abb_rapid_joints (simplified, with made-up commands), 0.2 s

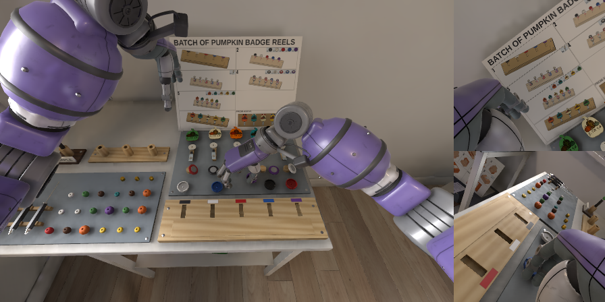R joints 73 33 -52 103 79 -78 -45, 441 -34 34, 0 0 -100, -12 99 0, 40, tips 15 19 124, 24 74 125, 6 75 125, -10 40 67. L joints 90 28 -37 109 39 -109 44, 563 125 236, -1 0 -100, -100 0 1, 96, tips 15 12 123, 21 -106 124, 4 -106 125, -13 -107 122. Torso joints 388. Base. Head 0 50. Camera 177 0 477, 64 0 -77, 0 -100 0
T_ROB_R: MoveAbsJ [72.6,33.0,-51.6,102.7,79.4,-77.5,-44.5], v10, fine, tool0;
T_ROB_R: g_MoveTo 40.2;
T_ROB_R: Set_thumb [15.0,19.4,123.9];
T_ROB_R: Set_index [23.8,74.4,125.1];
T_ROB_R: Set_middle [6.0,74.9,125.0];
T_ROB_R: Set_ring [-9.9,40.2,66.5];
T_ROB_L: MoveAbsJ [90.4,27.9,-37.3,109.2,38.6,-109.2,44.4], v10, fine, tool0;
T_ROB_L: g_MoveTo 96.0;
T_ROB_L: Set_thumb [15.1,12.0,123.1];
T_ROB_L: Set_index [21.1,-105.7,124.2];
T_ROB_L: Set_middle [4.0,-106.2,125.3];
T_ROB_L: Set_ring [-12.5,-106.9,121.6];
Set_torso [387.8];
Set_base [0.0,0.0,0.0];
Set_head [0.0,50.0];

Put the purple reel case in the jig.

T_ROB_R: MoveAbsJ [73.2,34.4,-50.3,99.8,82.1,-78.5,-48.8], v60, fine, tool0;
T_ROB_R: g_MoveTo 40.5;
T_ROB_R: Set_thumb [15.1,19.1,124.0];
T_ROB_R: Set_index [23.8,74.6,125.1];
T_ROB_R: Set_middle [6.0,75.0,124.9];
T_ROB_R: Set_ring [-9.9,40.2,66.7];
Set_base [0.0,-0.1,0.0];
